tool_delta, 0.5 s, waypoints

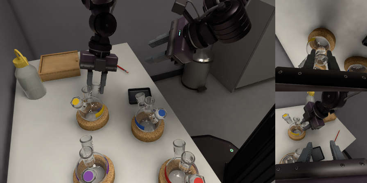R 43 293 454, -70 60 39, 20 -37 91, 46. L -135 434 445, -17 91 -38, 94 27 22, 29. Camera 542, 1 70 71, 100 -1 0

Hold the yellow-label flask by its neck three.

R504492508499506498500 L496503444493496486471
